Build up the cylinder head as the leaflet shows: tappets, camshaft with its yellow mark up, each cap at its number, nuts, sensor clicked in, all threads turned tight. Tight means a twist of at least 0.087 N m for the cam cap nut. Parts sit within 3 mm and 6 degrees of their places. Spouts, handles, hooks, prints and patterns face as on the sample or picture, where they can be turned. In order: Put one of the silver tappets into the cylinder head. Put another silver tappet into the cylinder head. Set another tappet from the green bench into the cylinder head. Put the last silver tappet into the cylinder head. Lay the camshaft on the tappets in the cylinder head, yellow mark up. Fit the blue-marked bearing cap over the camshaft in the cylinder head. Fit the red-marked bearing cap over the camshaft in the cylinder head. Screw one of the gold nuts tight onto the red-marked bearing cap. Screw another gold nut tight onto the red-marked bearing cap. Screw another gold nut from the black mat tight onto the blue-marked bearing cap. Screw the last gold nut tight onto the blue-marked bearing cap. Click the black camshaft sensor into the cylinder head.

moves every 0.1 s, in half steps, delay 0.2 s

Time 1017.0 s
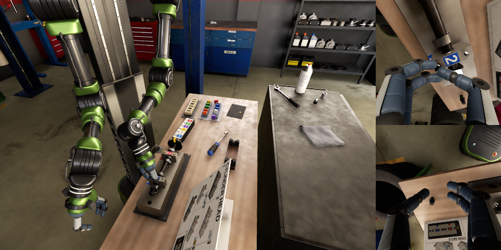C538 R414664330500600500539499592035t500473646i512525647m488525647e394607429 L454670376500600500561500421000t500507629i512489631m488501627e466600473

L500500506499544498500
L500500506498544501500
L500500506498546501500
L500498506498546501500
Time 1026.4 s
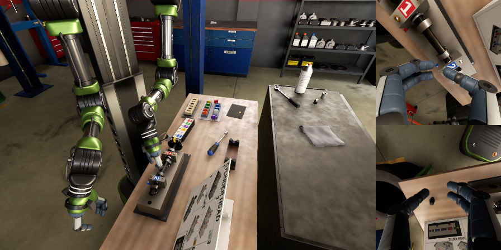C538 R414664330500600500539499592035t500473646i512525647m488525647e394607429 L466659390499600500570501429015t500517630i512485630m488484631e472605488

L581494589501374497500
L581494589501374497500
L580496585500376500500
L572500560490386508500
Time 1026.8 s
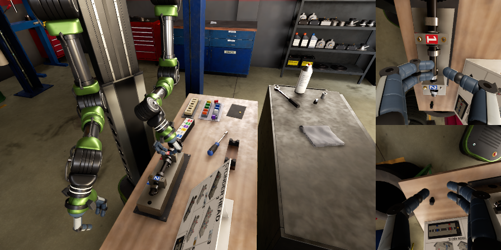C538 R414664330500600500539499592035t500473646i512525647m488525647e394607429 L476658402499600499598501480015t500517630i512484630m488484631e473606492

L566506533479394517500
L570508510469400520500
L579506500464400522500
L595504502463396521500
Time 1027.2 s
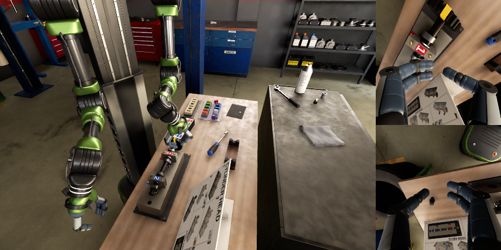C538 R414664330500600500539499592035t500473646i512525647m488525647e394607429 L488658411496599491591508540015t500517630i512484630m488484631e476606496

L607502511462392519500
L621500524466386517500
L633500539468382517500
L642502557472378517500
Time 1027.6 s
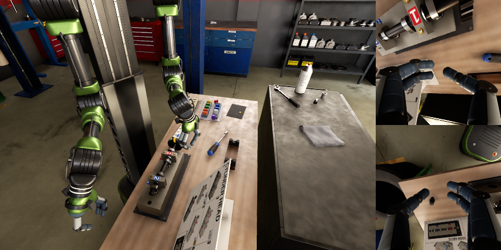C538 R414664330500600500539499592035t500473646i512525647m488525647e394607429 L505659411498594465547531583015t500517630i512484630m488484631e477606500

L646504575476376516500
L646506592480372516500
L643510610483370517500
L634514626486368518500
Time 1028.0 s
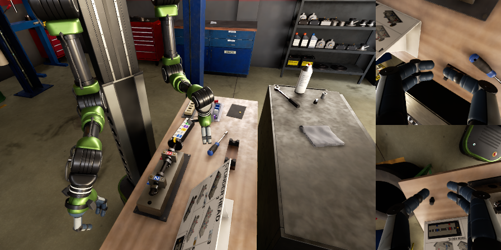C538 R414663330500600500539499592035t500473646i512525647m488525647e394607429 L525659419514589457491545589015t500517630i512484630m488484631e477607504

L625518641488366520500
L609522651491366523500
L595524659492366524500
L574526660494368528500
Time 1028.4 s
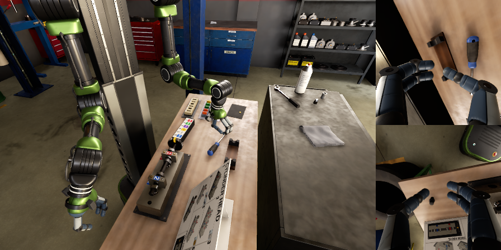C538 R414663330500600500539499592035t500473646i512525647m488525647e394607429 L547662439533588467431547556015t500517630i512484630m488484631e476607506

L555528661495370532500
L535530654496372536500
L518530647495374538500
L499528633495378543500
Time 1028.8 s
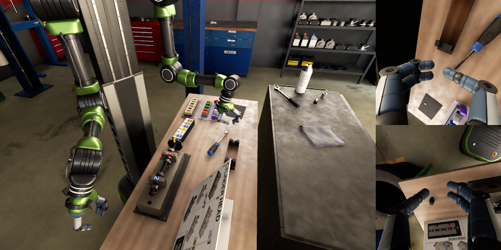C538 R414663330500600500539499592035t500473646i512525647m488525647e394607429 L559666465534593489406534493015t500517630i512484630m488484631e476607506

L488526620494382545500
L491524600490384542500
L502524585488382537500
L527526577490380523500
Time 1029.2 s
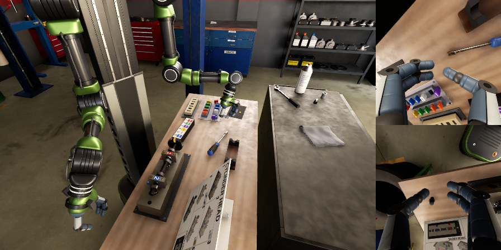C538 R414663331500600500539500592035t500473646i512525647m488525647e394607429 L558672488511599502432509428015t500517630i512484630m488484631e478607506

L547530578492380512500
L563534581497378503500
L571534584500378500500
L573536585500378500500
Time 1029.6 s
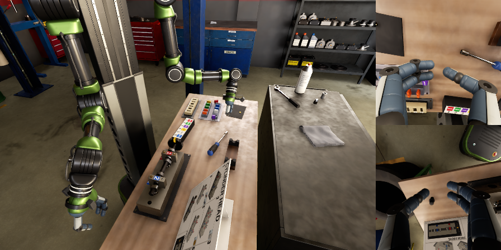C538 R414663331500600500539500592035t500473646i512525647m488525647e394607429 L562676499500600500482500402015t500517630i512484630m488484631e481607507

L571534580500384500500
L553524559501414497500
hold
hold
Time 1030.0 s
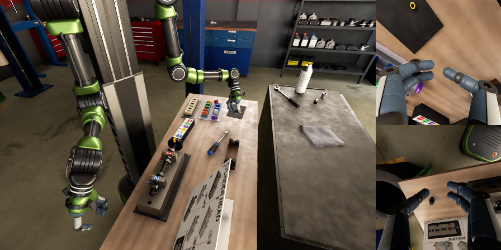C538 R414663331500600500539500592035t500473646i512525647m488525647e394607429 L574682512498600499545500411015t500517630i512484630m488484631e485606509

hold
hold
hold
L498500501500500500500
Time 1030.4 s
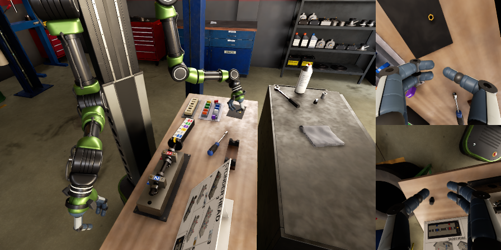C538 R414663331500600500539500592035t500473646i512525647m488525647e394607429 L576683515500600500558500418015t500517630i512484630m488484631e485606509

hold
L512506515500480500500
L535516540500444500500
L554526563500412500500
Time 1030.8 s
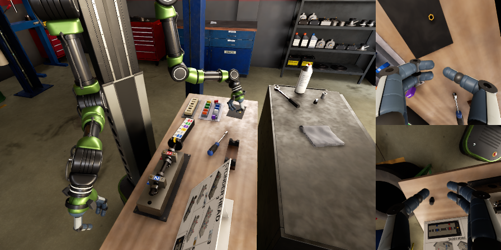C538 R414663331500600500539500592035t500473646i512525647m488525647e394607429 L576683515500600500559500420015t500517630i512484630m488484631e485606509

L565530574500396500500
L562528568501400497500
L551522555501418497500
L537514540501442497500
